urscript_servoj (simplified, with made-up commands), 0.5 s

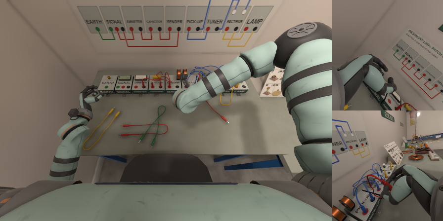R joints 99 37 -111 119 100 -141 -88, 486 -159 170, 83 1 -56, 3 -100 2, 0, tips 15 30 89, 16 47 91, 5 38 53. L joints -15 24 4 131 16 -24 112, 435 292 199, 76 -65 0, -65 -76 0, 11, tips 15 -23 90, 14 -57 91, 5 -37 62. Torso joints 283. Base. Head 0 55. Camera 107 1 574, 50 0 -87, 0 -100 0
right: servoj([1.7237, 0.6396, -1.9420, 2.0751, 1.7502, -2.4679, -1.5375])
right: rq_move(255)
right: set_thumb([0.015, 0.030, 0.089])
right: set_index([0.016, 0.047, 0.091])
right: set_middle([0.005, 0.038, 0.053])
left: servoj([-0.2549, 0.4190, 0.0733, 2.2878, 0.2709, -0.4191, 1.9552])
left: rq_move(219)
left: set_thumb([0.015, -0.023, 0.090])
left: set_index([0.014, -0.057, 0.091])
left: set_middle([0.005, -0.037, 0.062])
set_torso([0.283])
set_base([0.000, 0.000, 0.0000])
set_head([0.0006, 0.9616])

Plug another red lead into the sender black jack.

right: servoj([1.5764, 0.3254, -1.9503, 1.5525, 1.4947, -2.4587, -1.5013])
right: rq_move(254)
right: set_thumb([0.018, 0.049, 0.078])
right: set_index([0.020, 0.028, 0.076])
right: set_middle([0.005, 0.037, 0.053])
left: servoj([-0.2574, 0.4182, 0.0710, 2.2826, 0.2678, -0.4108, 1.9518])
left: set_thumb([0.014, -0.023, 0.090])
set_torso([0.284])
set_base([0.000, 0.000, 0.0001])
set_head([0.0001, 0.9595])
